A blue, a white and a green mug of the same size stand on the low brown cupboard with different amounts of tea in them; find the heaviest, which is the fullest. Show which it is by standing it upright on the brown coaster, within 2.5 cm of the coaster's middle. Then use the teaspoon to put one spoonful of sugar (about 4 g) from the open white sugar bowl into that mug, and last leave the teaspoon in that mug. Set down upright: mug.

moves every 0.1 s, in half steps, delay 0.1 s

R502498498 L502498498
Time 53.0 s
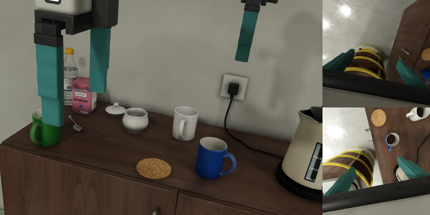C524 R548542425500600500527500596110e601471354 L477549354500600500527500596110e536476289

R490504502500502502500
R473514507503506504500
R450524515503510506500
R431532522503514508500
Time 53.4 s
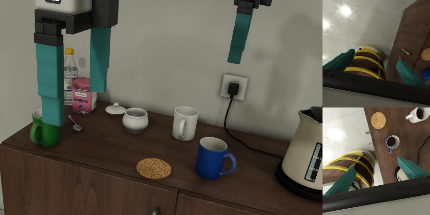C524 R544544426498600501531500595110e599471355 L477549354500600500527500596110e536476289

R419540526504518510500
R413542527506520511500
R412542529506520513500
R412542529506518513500
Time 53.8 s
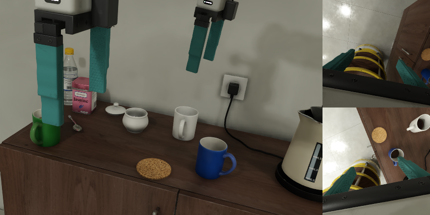C524 R525554432492600504543499590110e591471364 L477549354500600500527500596110e536476289

R412544529508518511500
R412542529508520511500
R412542529508520511500
R412542529508518511500
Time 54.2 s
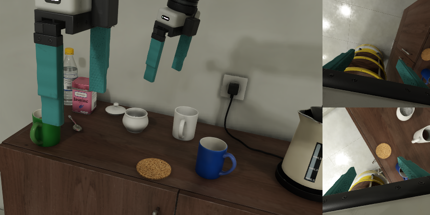C524 R506563439486598510556499583110e580474374 L477549354500600500527500596110e536476289

R412542531510518510500
R412542529510520510500
R412540529510520510500
R414540531510518510500
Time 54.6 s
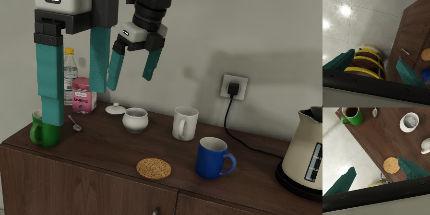C524 R486573446481596519568499574110e567478382 L477549354500600500527500596110e536476289

R414542531510518510500
R412542531510518510500
R412540531510520509500
R414540531512520508500
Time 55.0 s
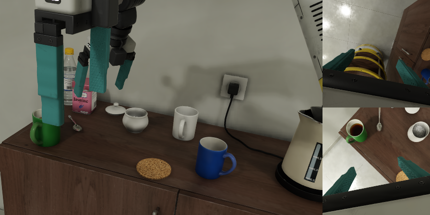C524 R466583454478594527577500563110e552486388 L477549354500600500527500596110e536476289

R414540531512518508500
R414540531512518508500
R414540533512520508500
R416542532513518506500
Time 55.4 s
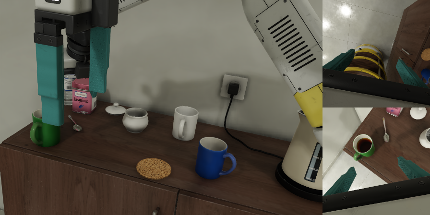C524 R447593461478590537586500551110e533498391 L477549354500600500527500596110e536476289

R426548533511516506500
R439554535509512505500
R459550533507508503500
R480540524
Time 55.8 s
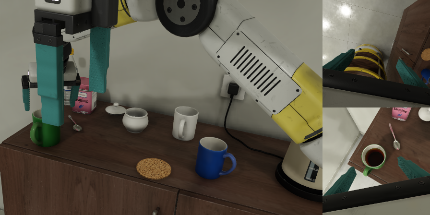C524 R431604468480587545591499541110e517515392 L477549354500600500527500596110e536476289

R494522515
R499506504
R500498498500500502500
hold
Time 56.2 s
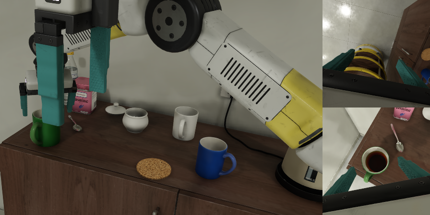C524 R429609471480587546591499541110e513522394 L477549354500600500527500596110e536476288

hold
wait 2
R504494497
hold
hold
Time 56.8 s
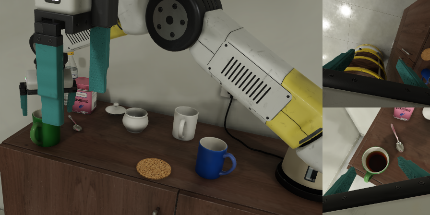C524 R429609471480587546591500540110e513521394 L477549354500600500527500596110e536476289

hold
R499518506
R495538517
R492552526 L502500498
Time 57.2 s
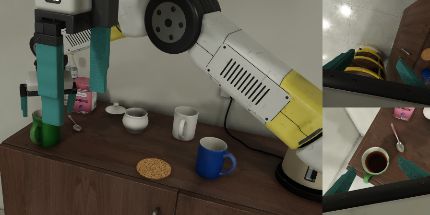C524 R429611472480587545591500540110e513523394 L477549354500600500527500596110e536476289

R491556530
R490550526
R493538519
R497518509
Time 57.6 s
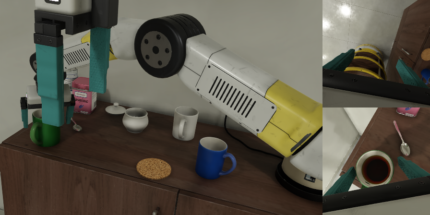C524 R426623478480587545592500540110e509535399 L477549354500600500527500596110e536476289

hold
hold
R502498498500500502460
R502498498500500500460
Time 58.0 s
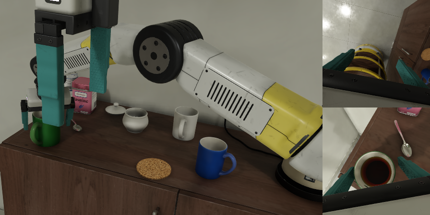C524 R426625479480587545591500540110e509538400 L477549354500600500527500596110e536476288

R502498498500500500460
hold
R504496497502500500460
R504496497502500500460
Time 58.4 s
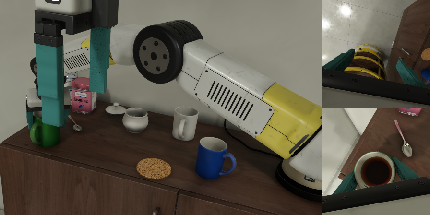C524 R426625479480587545591500540080e509538400 L477549354500600500527500596110e536476289

R504498497500500500490
R504498497500500500490
R504498497500500500490
hold
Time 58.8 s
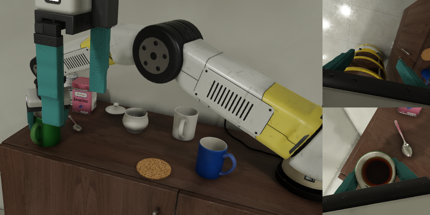C524 R426625479480587546591500540080e509538400 L477549354500600500527500596110e536476289

hold
hold
hold
R504480497
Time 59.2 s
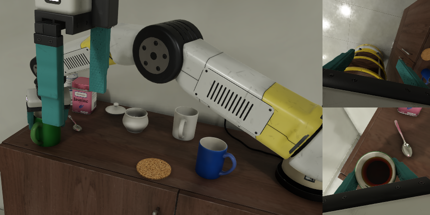C524 R426625479480587546591500540080e509538400 L477549354500600500527500596110e536476289

R508466497
R515454493500504502500
R530456487500508502500e515458493
R548468482500510500500
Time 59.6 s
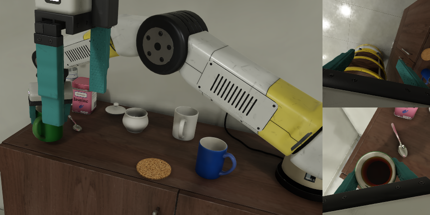C524 R429619479481587546592500538080e510533399 L477549354500600500527500596110e536476288

R563484479500514500500
R575492477500518500500
R585492473500520500500
R590494470500522498500
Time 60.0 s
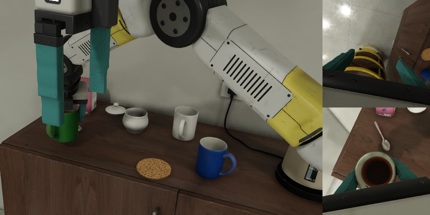C524 R443617475486586548596501528080e515520394 L477549354500600500527500596110e536476289

R590494470500522498500
R590494470500522498500
R592494470500522500500
R590494470500522500500
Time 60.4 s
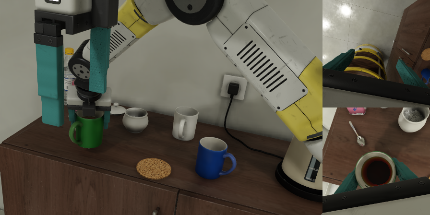C524 R463617469494587550599500511080e519508386 L477549354500600500527500596110e536476289

R591494472500520498500
R590494470500520498500
R590496470500522500500
R590496470500522500500e516476477
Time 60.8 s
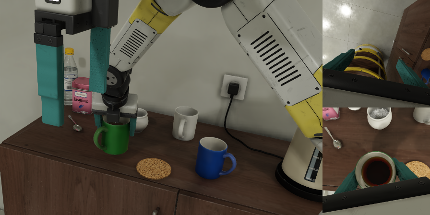C524 R483616463502587550600501496080e523500378 L477549354500600500527500596110e536476289

R590494470500522498500e517478481
R584494471500520498500
R577496475500518500500
R563502479500516500500
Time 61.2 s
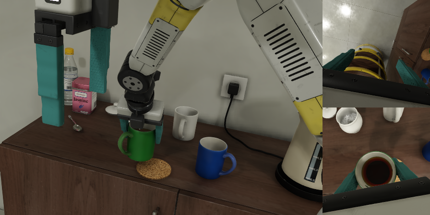C524 R502616457510587549598500480080e527494373 L477549354500600500527500596110e536476289

R548508484500512498500
R531518489
R515524493500504500500
R507522495
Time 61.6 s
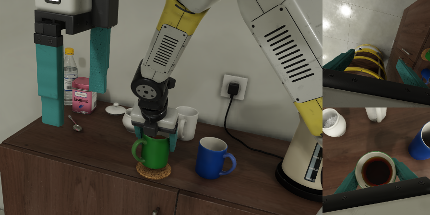C524 R511620455514587548596500473080e527493370 L477549354500600500527500596110e536476289

R503514495
R502504498
hold
hold
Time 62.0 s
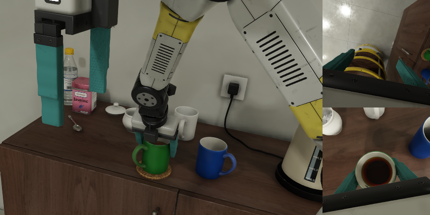C524 R511624455514587548596500472080e524496371 L477549354500600500527500596110e536476289

R500498498500500500526
hold
hold
hold
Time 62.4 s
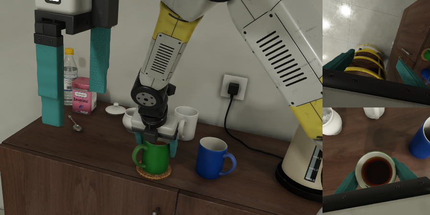C524 R511624455514587548596499472080e524496371 L477549354500600500527500596110e536476289

hold
hold
hold
hold
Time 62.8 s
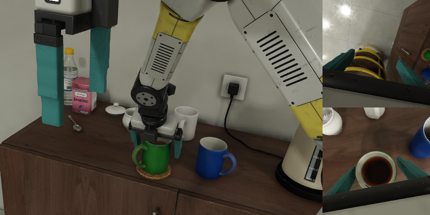C524 R511624455514587548596500472106e524496371 L477549354500600500527500596110e536476289

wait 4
R500480488
R496456478
R491436471
R487430470500498500460
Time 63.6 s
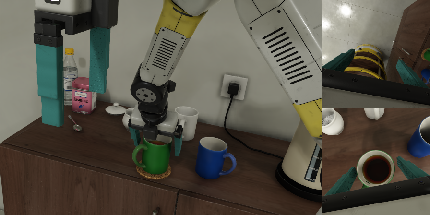C524 R510619452514587548596500472106e527493368 L477549354500600500527500596110e536476289

R476444490502494500460
R462462515502490500460
R444478542502484500500
R431488562502478500460
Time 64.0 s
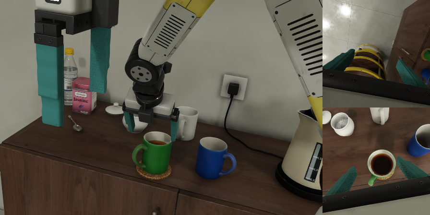C524 R505607451512586549597500476100e534487365 L477549354500600500527500596110e536476289

R425494572504476499460
R421494574504474501470
R419498575502474502500
R421502574502474502500
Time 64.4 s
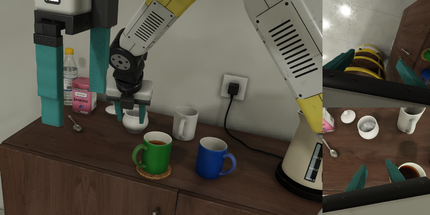C524 R488606466504585552600499494038e529493376 L477549354500600500527500596110e536476289

R421504572504474501500
R419506573505474503500
R419510573505474503500
R421514574504474501500
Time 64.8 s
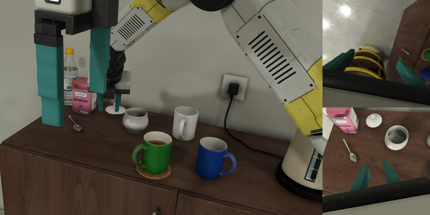C524 R470607482494584553599499513036e525504389 L477549354500600500527500596110e536476289

R419518573504474501500
R421520570505474503500
R422524568503474504500
R428530563503476504500
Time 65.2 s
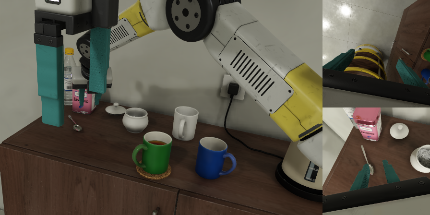C524 R452611499483583553595499531036e521521404 L477549354500600500527500596110e536476289

R448546549503482504500
R465560530503488504500
R480556514
R492544503502496502500
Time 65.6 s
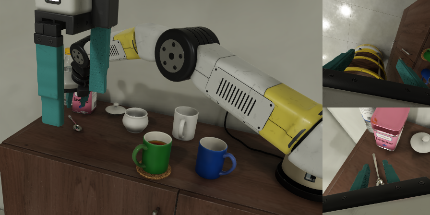C524 R440621510475583551590500544036e519544415 L477549354500600500527500596110e536476288

R500522498
hold
hold
hold
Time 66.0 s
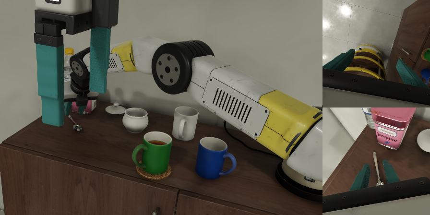C524 R439627511474582551589500545036e518549416 L477549354500600500527500596110e536476288

hold
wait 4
R503510495
R503524495
R501528496
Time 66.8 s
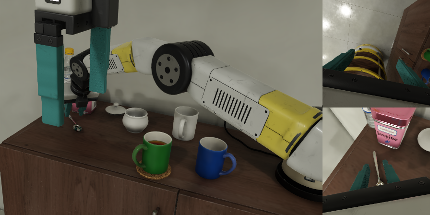C524 R439629510474582551589500545036e518550416 L477549354500600500527500596110e536476289

R502524498
R504518497
R504512497
R501504496
